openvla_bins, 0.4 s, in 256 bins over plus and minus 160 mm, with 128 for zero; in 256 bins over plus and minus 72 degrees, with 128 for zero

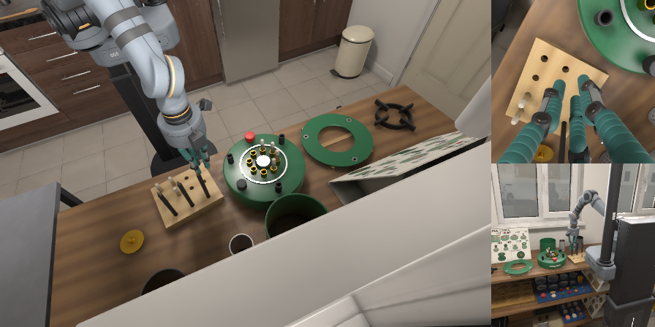R -131 6 694, 9 57 81, 98 -21 4, 21. Base. Camera 687, -9 -57 -82

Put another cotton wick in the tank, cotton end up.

69 162 131 128 128 128 42 128 128 128
